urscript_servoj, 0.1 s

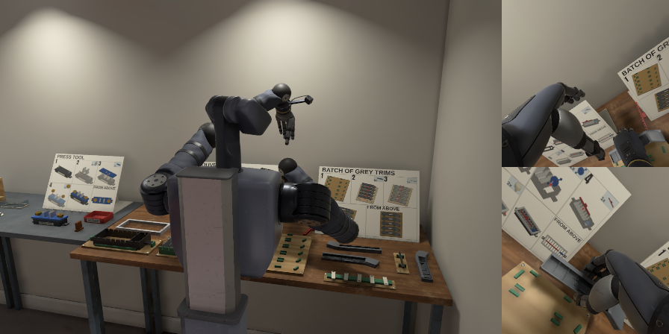R joints 53 19 -43 107 29 -102 43, 564 -70 140, -1 1 -100, 99 13 0, 31, tips 16 24 124, 21 70 125, 4 70 125, -13 70 122, -28 67 109. L joints 112 -6 -70 52 64 -97 54, 614 -81 413, 0 0 -100, -100 0 0, 96, tips 15 12 123, 21 -106 124, 4 -106 125, -13 -107 122, -28 -104 102. Torso joints 638. Base. Camera -929 -317 705, 94 24 -25, 25 -97 -2
servoj([0.9226, 0.3294, -0.7514, 1.8699, 0.5090, -1.7725, 0.7501]) # right
rq_move(172) # right
set_thumb([0.016, 0.024, 0.124]) # right
set_index([0.021, 0.070, 0.125]) # right
set_middle([0.004, 0.070, 0.125]) # right
set_ring([-0.013, 0.070, 0.122]) # right
set_little([-0.028, 0.067, 0.109]) # right
servoj([1.9515, -0.1071, -1.2139, 0.9044, 1.1236, -1.6971, 0.9349]) # left
rq_move(0) # left
set_thumb([0.015, 0.012, 0.123]) # left
set_index([0.021, -0.106, 0.124]) # left
set_middle([0.004, -0.106, 0.125]) # left
set_ring([-0.013, -0.107, 0.122]) # left
set_little([-0.028, -0.104, 0.102]) # left
set_torso([0.638])
set_base([0.000, 0.000, 0.0000])

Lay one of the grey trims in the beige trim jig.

servoj([0.8496, 0.2998, -0.8230, 1.8852, 0.3916, -1.7593, 0.8424]) # right
rq_move(211) # right
set_thumb([0.015, 0.040, 0.120]) # right
set_index([0.021, 0.060, 0.123]) # right
set_middle([0.004, 0.066, 0.124]) # right
set_ring([-0.012, 0.067, 0.121]) # right
set_little([-0.027, 0.067, 0.109]) # right
servoj([1.9513, -0.1067, -1.2139, 0.9060, 1.1234, -1.6969, 0.9359]) # left
set_base([0.000, 0.000, -0.0005])
